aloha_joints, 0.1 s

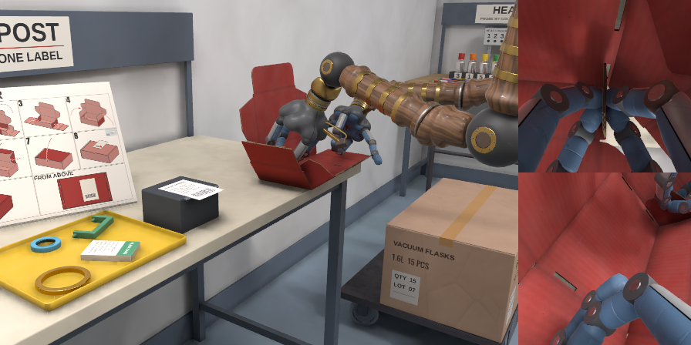R joints 51 20 -59 77 75 -83 -4, 635 -89 893, 1 85 -53, 100 4 9, 195, tips 0 -139 163, -25 0 112, 0 135 164, 17 0 147. L joints -5 2 -12 106 -13 -79 -19, 673 127 908, 52 7 -85, -71 60 -37, 5, tips 0 13 177, 12 -1 178, 1 -12 177, -12 0 178. Torso joints 533. Base. Camera -36 1197 1264, 56 -78 -29, -81 -59 0
[-0.096, 0.037, -0.203, 1.843, -0.223, -1.377, -0.339, 0.03, 0.000, 0.013, 0.177, 0.012, -0.001, 0.178, 0.001, -0.012, 0.177, -0.012, 0.000, 0.178, 0.892, 0.351, -1.027, 1.352, 1.306, -1.456, -0.070, 1.00, 0.000, -0.139, 0.163, -0.025, 0.000, 0.112, 0.000, 0.135, 0.164, 0.017, 0.000, 0.147, 0.533, 0.000, 0.000, 0.000]

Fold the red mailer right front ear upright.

[-0.095, 0.038, -0.202, 1.838, -0.221, -1.375, -0.340, 0.00, 0.002, 0.008, 0.174, 0.006, 0.001, 0.175, -0.001, 0.002, 0.169, -0.004, -0.004, 0.174, 0.891, 0.352, -1.027, 1.350, 1.307, -1.453, -0.071, 1.00, 0.000, -0.109, 0.179, -0.026, 0.000, 0.113, 0.000, 0.120, 0.173, 0.020, 0.000, 0.142, 0.532, 0.000, 0.000, 0.000]
